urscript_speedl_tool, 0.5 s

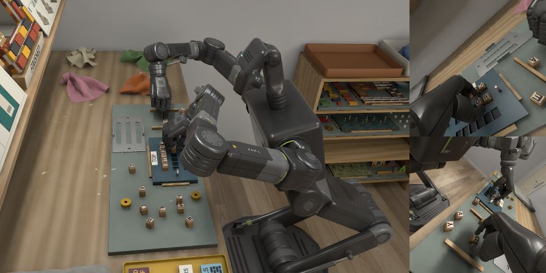R -86 853 1326, 0 100 0, 27 0 -96, 12, tips 15 28 124, 16 66 125, 7 43 74, -10 40 66, -22 39 60. L -37 845 1099, 0 100 0, 99 0 16, 7, tips 16 -32 124, 16 -63 125, 7 -45 63, -10 -42 57, -23 -42 51. Base. Camera 894, 5 58 81, 100 -8 0

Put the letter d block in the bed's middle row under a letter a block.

speedl(in_tool([0.000, 0.001, 0.003, 0.00, 0.00, 0.00]), a=5) # right
rq_move(242) # right
set_thumb([-0.001, 0.008, -0.002]) # right
set_index([0.000, -0.009, 0.000]) # right
set_middle([0.000, 0.000, 0.000]) # right
set_ring([0.000, 0.000, 0.000]) # right
set_little([0.000, 0.000, 0.000]) # right
speedl(in_tool([-0.009, -0.003, -0.059, 0.00, 0.00, -0.03]), a=5) # left
rq_move(207) # left
set_thumb([-0.001, 0.016, 0.000]) # left
set_index([-0.001, -0.016, 0.000]) # left
set_middle([0.000, 0.000, 0.012]) # left
set_ring([0.001, 0.005, 0.010]) # left
set_little([0.001, 0.003, 0.009]) # left
set_base([0.000, 0.000, 0.000])
